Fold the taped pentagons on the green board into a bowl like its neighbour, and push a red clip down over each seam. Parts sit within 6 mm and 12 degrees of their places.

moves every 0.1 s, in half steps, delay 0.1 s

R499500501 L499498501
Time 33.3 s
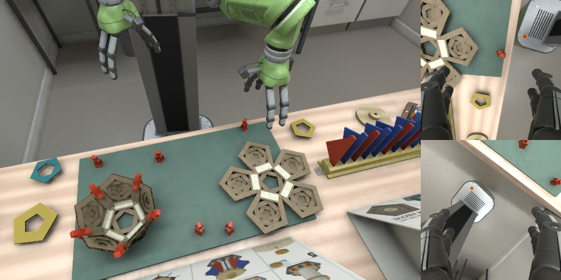C553 R443599391504600500435503424126t518426647i518574647m482574647r482426647e398563449 L533619370499600498468502595126t518574647i518426647m482426647r482574647e504573440

B502505500
B508516500
R503498503 B514530500
B518538500
B518538500
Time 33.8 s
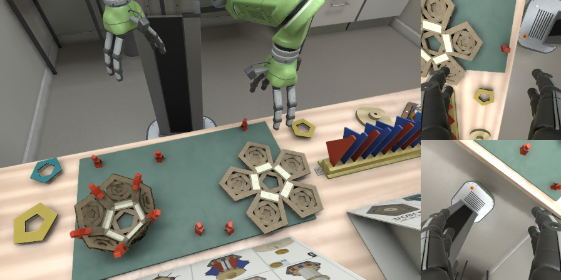C553 R450599389505600500435503424126t518426647i518574647m482574647r482426647e404563446 L540618367500600498468502595126t518574647i518426647m482426647r482574647e510573438

B515530500
B508516500
L485492507
hold
hold
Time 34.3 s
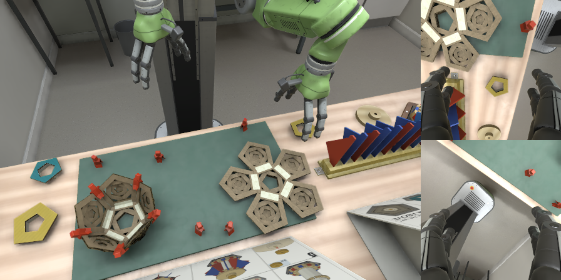C553 R464599383503600501435502424126t518426647i518574647m482574647r482426647e417563442 L554620362498600498468501595126t518574647i518426647m482426647r482574647e523573433

hold
hold
hold
hold
R499500501
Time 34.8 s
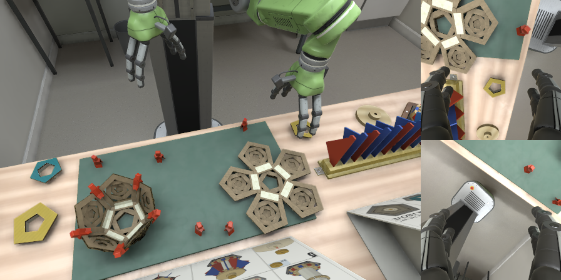C553 R463599383503600501435503424126t518426647i518574647m482574647r482426647e417563441 L553619362499600498468501595126t518574647i518426647m482426647r482574647e523573433

hold
hold
R499498499496500496500t500505500i500495500m500495500r500505500 L493494496500496500500t500495500i500505500m500505500r500495500
R511498491493498490500t500510500i500490500m500490500r500510500 L495494485500488500500t500489500i500511500m500511500r500489500
R525500477488498483500t500511500i500489500m500489500r500511500 L492490468500480500500t500488500i500512500m500512500r500488500
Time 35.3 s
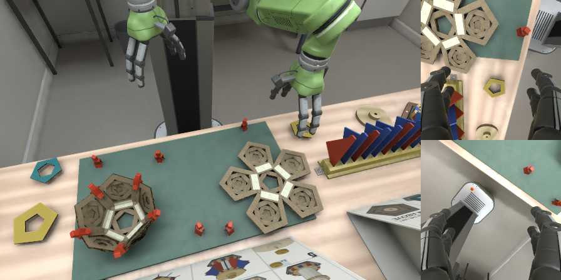C553 R462599383507600498436503423121t518431647i518568647m482568647r482432647e417565442 L551618361499600498465501593121t518569647i518431647m482431647r482569647e523572432

R540504464484498479500t500510500i500489500m500489500r500511500 L483486451500474500500t500490500i500511500m500511500r500489500
R551514452478498474500t500507500i500489500m500489500r500511500 L473488433500468500500t500493500i500511500m500511500r500489500
R557524446475496471500t500506500i500489500m500489500r500511500 L467492422501464499500t500495500i500511500m500511500r500489500
R556538443474496470500t500505500i500489500m500489500r500511500 L465502415501464499500t500495500i500511500m500511500r500489500
R556548443474496470500t500506500i500489500m500489500r500511500 L465512415500462500500t500494500i500511500m500511500r500489500
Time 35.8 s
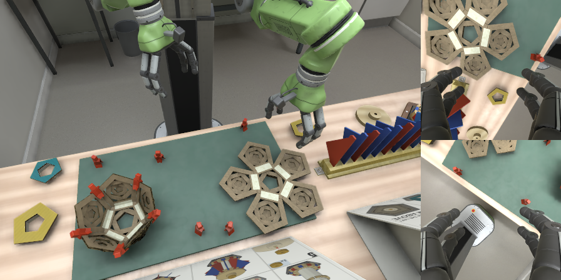C553 R475603371526595483438503421094t518443647i518553647m482553647r482447647e419575439 L546616346500600500442500582093t518557647i518447647m482447647r482553647e525568421

R554558449472496468500t500507500i500489500m500489500r500511500 L467526419499462501500t500493500i500511500m500511500r500489500
R547562456472496468500t500508500i500489500m500489500r500511500 L471534429499464499500t500492500i500511500m500511500r500489500
R534560467475498474500t500509500i500496500m500496500r500504500 L479538447499468499500t500491500i500512500m500512500r500488500
R523552478480498478500t500509500i500495500m500495500r500505500 L485538464499474499500t500491500i500512500m500512500r500488500
R511540491485498483500t500509500i500496500m500496500r500504500 L492532482497482500500t500491500i500512500m500512500r500488500
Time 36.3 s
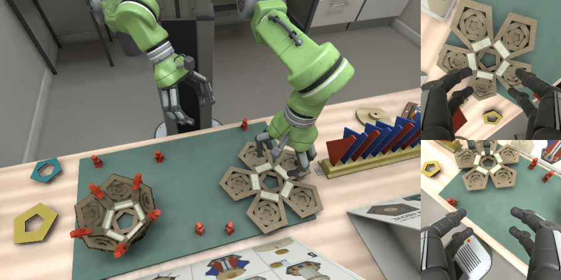C553 R488618358550579465441501419068t518456647i518540647m482540647r482460647e416587443 L539626326500600501419500558062t518543647i518466647m482466647r482534647e525564402

R503526500490500488500t500499500i500498500m500498500r500502500 L497522492497488500500t500490500i500506500m500506500r500494500
R500514503t500508499i500484497m500484497r500516497 Lt500488500i500505500m500505500r500495500
R499506504497500497500t500503500i500499500m500499500r500501500 Li500502500m500502500r500499500
R499500501t500508499i500491499m500491499r500509499 Lt500492498i500515496m500515496r500485496
Rt500501500i500506501m500506501r500494501 Lt500498500i500501500m500501500r500499500
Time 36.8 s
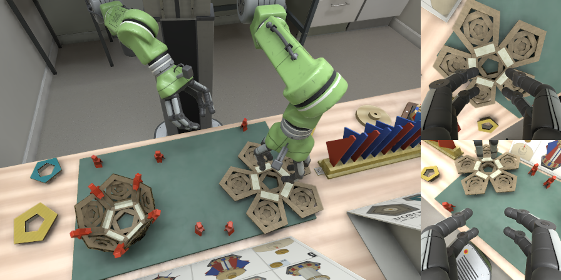C553 R489622358555574461442500419051t518464647i518531646m482531646r482469646e414588446 L538629325500600500416500553040t518529647i518473647m482473647r482527647e525565401

Ri500505500m500505500r500495500 Lt500495499i500505499m500505499r500494499
Rt500498500 Lt500499500i500494501m500494501r500506501
R499498504
L499498504t500501501
hold
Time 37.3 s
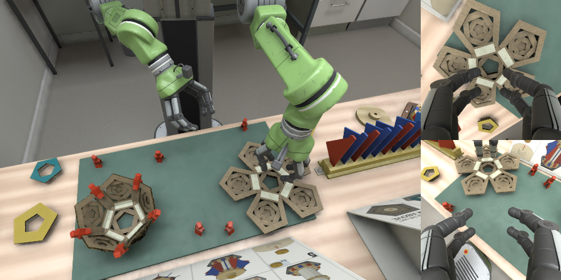C553 R489622358555574461442500419056t518464646i518536646m482536646r482464646e414588447 L538629325500600500416500554035t518526646i518475646m482475646r482525646e525565401

hold
hold
L500504500t500496500i500502501m500502501r500498501
L501512499t500494499i500504500m500504500r500496500
L503528497r500495500
L503540497t500495500i500505500m500505500r500495500
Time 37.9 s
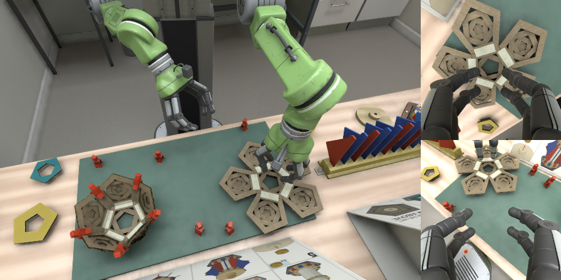C553 R489622358555574461442500419057t518464646i518536646m482536646r482464646e414588447 L539630325500600500416500554029t518522646i518477647m482477647r482524647e525565401

Re501498499 L501546499500498500500i500505500m500505500r500495500e503520491
L501542499t500497499i500506498m500506498r500494498
L500534500t500488495i500518493m500518493r500482493
L499526501t500497499i500503499m500503499r500497499
L499520501t500494499i500508498m500508498r500492498
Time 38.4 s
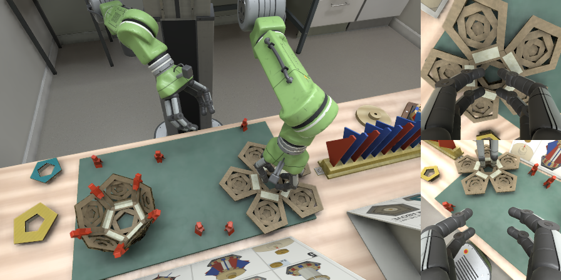C553 R489622358555574461442500419057t518464646i518536646m482536646r482464646e414588447 L539641324500600501415500553014t518515645i518486644m482486644r482514644e525569399

L499516501t500506503i500491504m500491504r500509504
L499508501i500493503m500493503
Lt500506502
hold
Lt500503501i500497501m500497501
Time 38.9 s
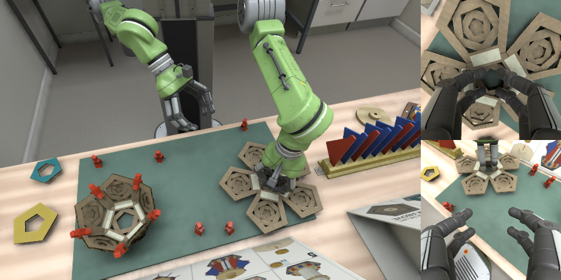C553 R489622358555574461442500419057t518464646i518536646m482536646r482464646e414588447 L539644324500600500415500553015t518516646i518484646m482484646r482516646e525569399

Lt500506501i500495501m500495501r500505501
R501504499499500499500 L500500503t500507501i500493501m500494501r500506501
R504510496497500497500 L500498503t500507501i500493501m500493501r500507501
R505514491497498497500 L500500503i500493501
R507514490496498496500 L497504503t500505501
R510522487497498494500 L493504504m500495501r500504501
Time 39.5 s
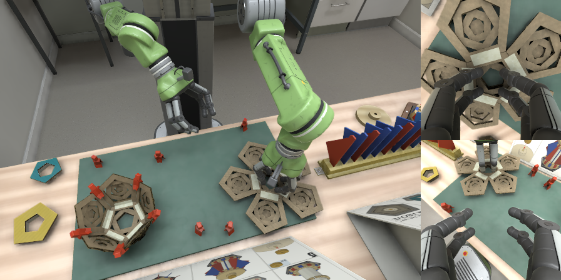C553 R490623357556573460442500419057t518464646i518536646m482536646r482464646e414589446 L539644324500600500415500553024t518521646i518480646m482480646r482521647e525569399

R511526483496498493500 L486504509i500494501m500494501
R511528480496496493500 L472504515
R511530483494496494500 L460504522500502500500i500494501
R511530486494498494500 L446504528r500505501
R510528487494498494500 L436504533t500506501
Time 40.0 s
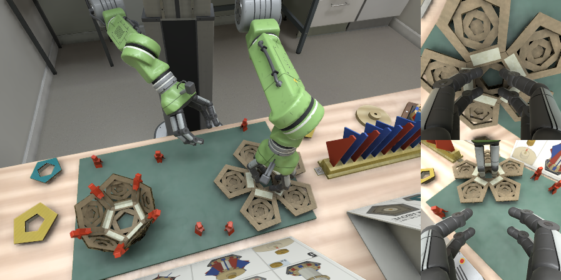C553 R493631351561568459445500417057t518464646i518536646m482536646r482464646e416591444 L533644326501600500416501554025t518520646i518479646m482479646r482520646e522571404

R505524491497498494500 L440504531
R503520494 L450504527501502501500r500506501
R501516496497500497500 L465504519
R501514499 L479504513t501506502
L490504507t500500501i500502500m500502500r500498500
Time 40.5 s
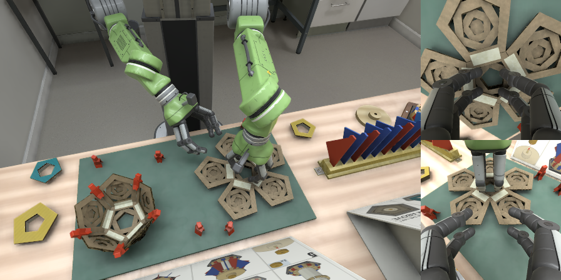C553 R495636349564565458445500416057t518464646i518536646m482536646r482464646e417592442 L522644332500600500416501554026t518521646i518479646m482479646r482521646e518573409

Lt500496499i500508498m500508498r500492498
Lt500493498i500512497m500512497r500488497
R499500501 L497504503i500509497m500508497r500492497
Lt500504502i500494502m500494502r500506502
Lt500508503
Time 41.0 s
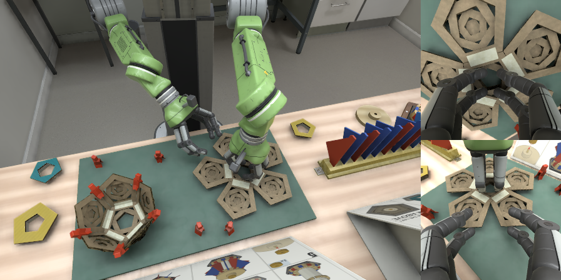C553 R495637349564564458445499416057t518464646i518536646m482536646r482464646e417592443 L520644333500600500416500554011t518515644i518488644m482488644r482512644e518573409

Lt500509503
R497504503 Lt500508502i500495501m500495501r500505501
R497512503501500499500 Li500496501m500496501r500504501
R496520502 Lt501506501m500495501r500504501
R499522501 Li500496501r500504501
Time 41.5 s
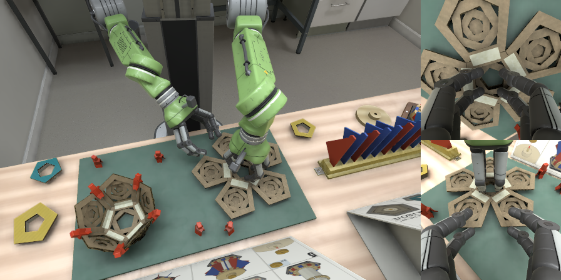C553 R494639349564564458445500416057t518464646i518536646m482536646r482464646e417592443 L520644332500600500416500554023t518520646i518481646m482482646r482519646e518573409

R501520501 Lm500494501r500505501
R504516498 Lt501507501i500495501
R507510496 Lt501507502m500493502r500506502
R511504494 Lm500493502
R508496497499500499500 Li500494501m500492502
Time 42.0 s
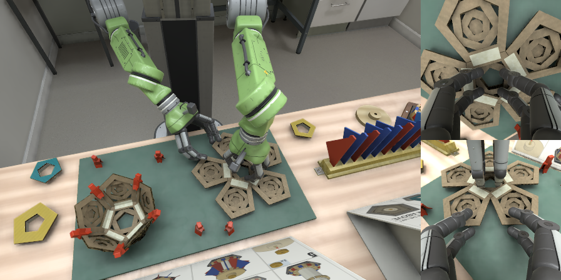C553 R495643349564564458445500416057t518464646i518536646m482536646r482464646e417592441 L520644332500600500416500554024t519520646i518481646m482481646r482519646e518573409

R504488498498500496500 Lt500507502i500494502r500506502
R503482497497500494500 L499504504m500492502
R506482497496500493500 Lr500507502
R507478496494500492500 Lt500508503m500493502
R508474494494500492500m500500501r500500501 Lr500508502
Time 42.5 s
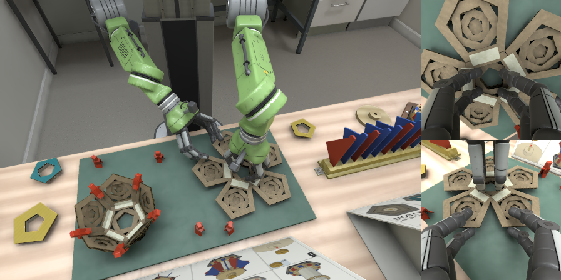C553 R496641348567561457446501416057t518464646i518536646m482536646r482464646e417592442 L520644332500600500416500554025t518520646i518479647m482479646r482519646e518573409

R510468495493500490500 Lt501509503
R510464495493500490500 Lt501509502r500508501
R511462494494500489500 Li500496501m500493502
R513462493494500489500
R514464491493500490500 Lm500492502
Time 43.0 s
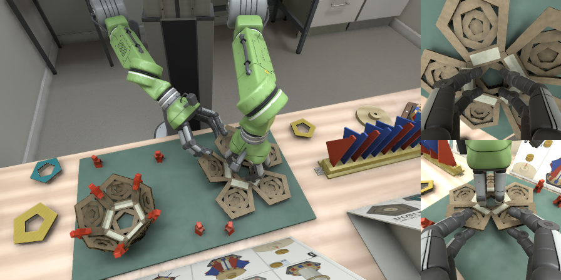C553 R499633346571554454446500416057t518464646i518536646m482536647r482465647e417592442 L521643332500600500416500554026t518521647i518479647m482480647r482521646e518573409

R515468490493500490500
R518470490494500492500m500504500r500496500
R515476493496500493500m500506500r500494500 Lr500507502
R501486501m500502499r500492500
R486494509 Lt501509501i500497500
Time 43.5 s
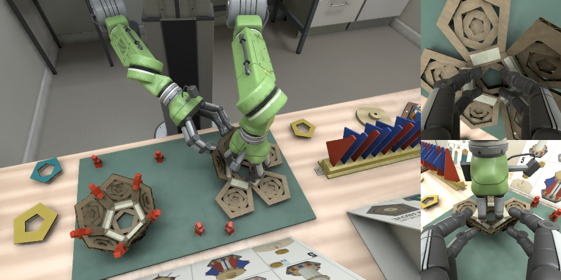C553 R502625344575546452446500416057t518464646i518536646m482536647r482469646e417592441 L521643332500600500416500555026t518521647i518478647m482479647r482521646e518573409

R472498518503502503500
R465500525504500507500r500500501 L499506504500502500500m500492501
R465500525506500511500r500502500 L497506506500510500500r500505502
R470504523507502513500 L499506504500524500500t501508502i500498501m500492501
R482512516509502511500m500500501 L499508504500548500500
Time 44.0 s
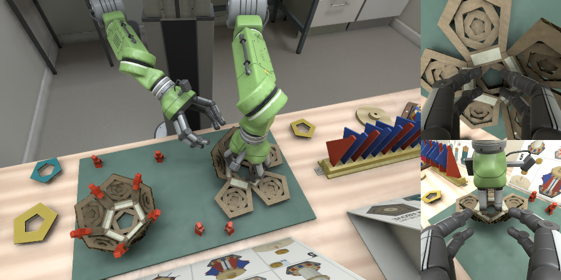C553 R495625349572551453445500416057t518464646i518536646m482536646r482463647e414591447 L520643332500600500419500559028t518522646i518478646m482479646r482523647e518573409

R493524510509500511500r500501500 L499508504500572500500r500504501
R502536504507500510500 L502508504500594500500t501506502r500503501
R506544500505500510500 L502508504500606500500r500502501
R508540500506500508500 L502508504500612500500t501505502m500492502
R508528497506500508500 L502508504501612499500
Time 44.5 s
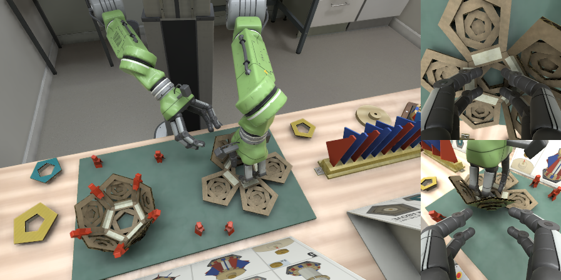C553 R494633350567560456445500417057t518464646i518536646m482536647r482464646e415591445 L520643332500600500479500598028t519523647i518479647m482479646r482523647e518574409

R508520497504500507500 L502508504501614499500t500505501r500501500
R506514497e505498491 L500508506500610500500t500505501e500520503
R503508500500500503500 L500508506500600500500r500501500
L500508506500582500500t500504501m500492502
L500508506501558499500r500501500
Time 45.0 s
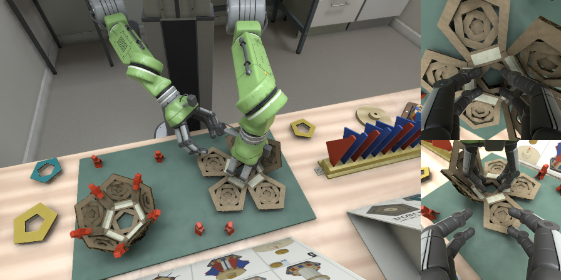C553 R495637350564564458445500417057t518464646i518536646m482536647r482464646e416591443 L520643332500600500561500580028t519522647i518478647m482479646r482523647e518577409

L500508506501536499500t499504501r500501500
L500508506501518499500r500500499
Lt499503501i500499500m500493502r500499500
Lt500503501
Lr500499500
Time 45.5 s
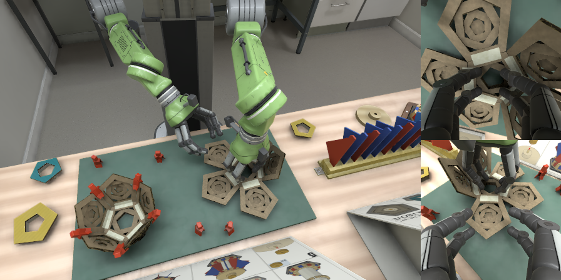C553 R495637350564564458445500417057t518464646i518536646m482536647r482464646e416591443 L520643332500600499581500558028t518522647i518478647m482478646r482522647e518578409

R501502501500502500500 Lm500494503
R502506507500504500500 Lt500503501
R503512511500506500500 Lm500495502
R503518511500508500500 Lt500502501i500500501
R504522507500508500500
R506522503 Lt501502501
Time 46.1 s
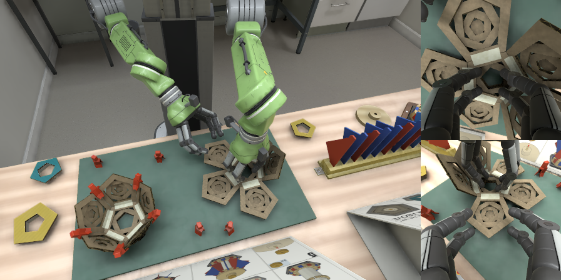C553 R496640351562564455441500419057t518464646i518536646m482536647r482464646e416591444 L520643332500600499581500558028t518522647i518478647m482478647r482521647e518578410

R507518498 Lm500495501
R508512494
R510504493 Li500501500
R507494496 Lt500502500m500495501
R504488498498500496500
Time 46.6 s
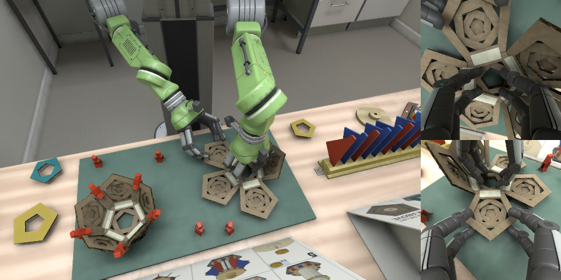C553 R498644350561564454440500420057t518464646i518536646m482536647r482464646e417592442 L520643332500600500581500558027t518521647i518478647m482478647r482521647e518578409

R504482498497500494500 Lm500496501
R506482497496500493500
R507478496494500494500 Lt501501500
R507476496494500492500
R510470493493500490500
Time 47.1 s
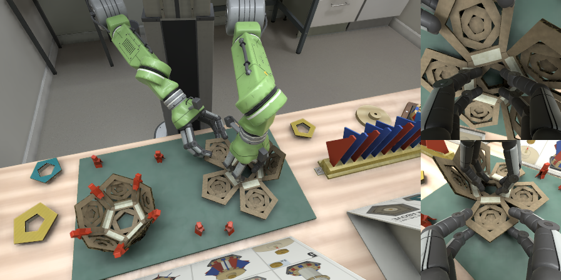C553 R499640349564560452440500420057t518464646i518536646m482536647r482464646e416592443 L520643332500600499581500558027t518522647i518479647m482478647r482521647e518578409

R511470491493502490500
R514468491493500490500
R514468491493500490500
R514470491493500490500 Lt500501501m500497501
R514476491494500492500
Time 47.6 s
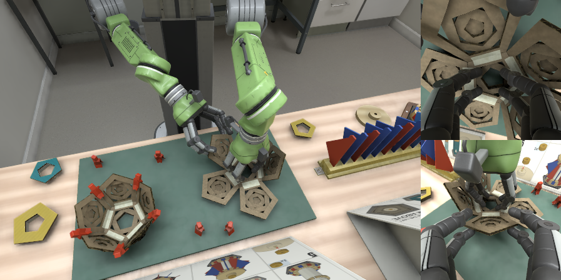C553 R503631347569551448440500420057t518464646i518536646m482536647r482464646e416592442 L520643332500600499581500558027t519521646i518479647m482478647r482521647e518578410

R514482491496500493500
R508486494496500496500 Lt499501500
R497494503497500497500
R485496513 Lm500497500
R474498522501500501500 Lt500499500
